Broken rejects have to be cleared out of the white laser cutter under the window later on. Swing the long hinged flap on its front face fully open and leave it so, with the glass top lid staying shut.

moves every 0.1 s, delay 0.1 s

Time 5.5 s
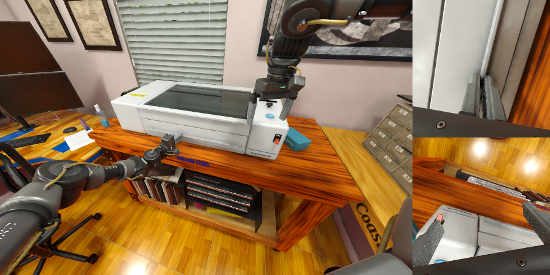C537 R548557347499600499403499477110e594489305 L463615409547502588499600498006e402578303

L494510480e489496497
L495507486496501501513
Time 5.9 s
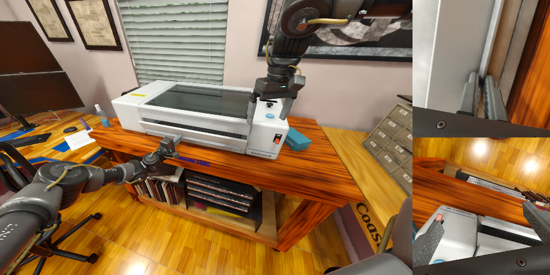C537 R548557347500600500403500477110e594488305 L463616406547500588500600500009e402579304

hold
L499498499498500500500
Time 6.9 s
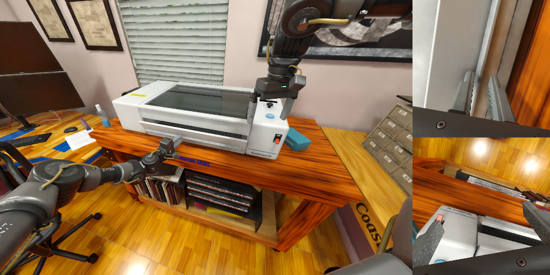C537 R548556347500600500403500477110e595489306 L463617405547503588499600497020e400577304

hold
L499500499
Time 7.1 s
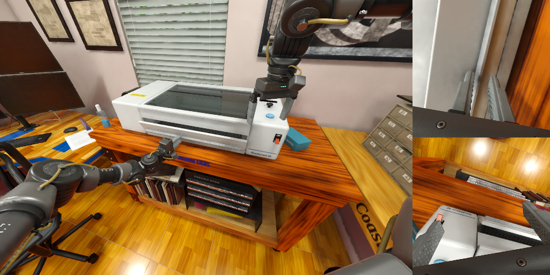C537 R548556347500600500403500477110e595488305 L462617404547503588499600497020e399577304

hold
hold
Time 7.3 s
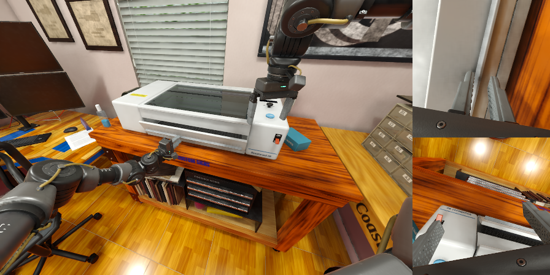C537 R548556347500600500403500477110e595488306 L462617405547503588499600497020e399577304

L499489495493500503500
L498478489485501505500
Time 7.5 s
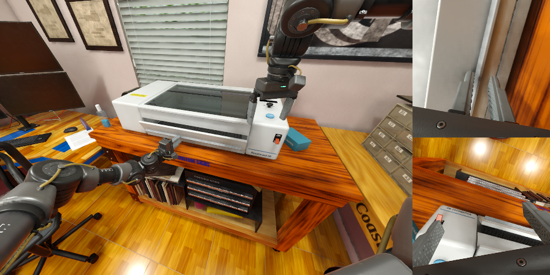C537 R548556347500600500403500477110e595488306 L462618404547505588499600495020e399577304

L496468486481501506500
R500499498 L497469486481500506506
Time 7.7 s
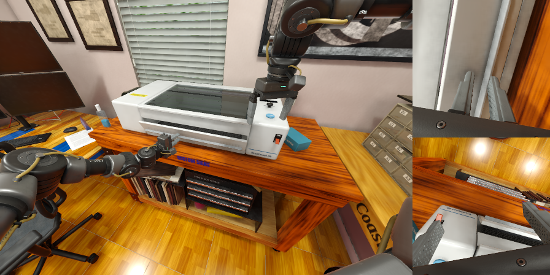C537 R548557347500600500403500477110e595488305 L461612401547518586495598483020e394566303

L499469495481500507500
L502475505480500507500
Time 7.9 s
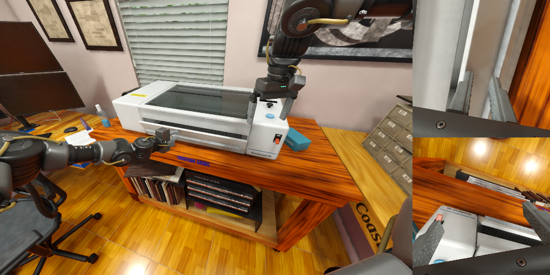C537 R548556347500600500403500477110e595488306 L461605399546531583490595470026e391553303

L505488514480500506500
L505502518482500506500
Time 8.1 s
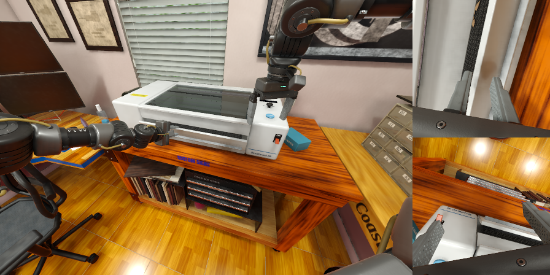C537 R548556347500600500403500477110e595488306 L461600401544545578486589457026e393542303

L503509512486500505500
L501510504490500504500
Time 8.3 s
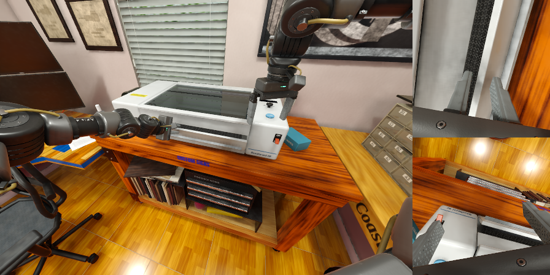C537 R548556347500600500403500477110e594488305 L462601405542556571482582446026e400539305

L497511493
L495512485500500500500
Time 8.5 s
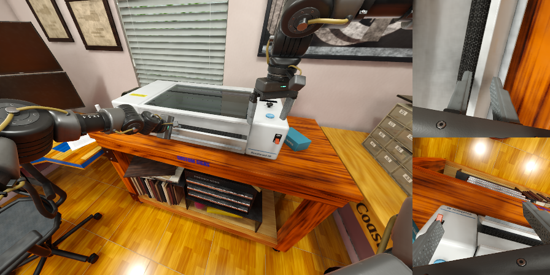C537 R548556347500600500403500477110e594488305 L462603405541561568480578441026e404538306

L493517480505500498500
L493520480509500497500e474515492
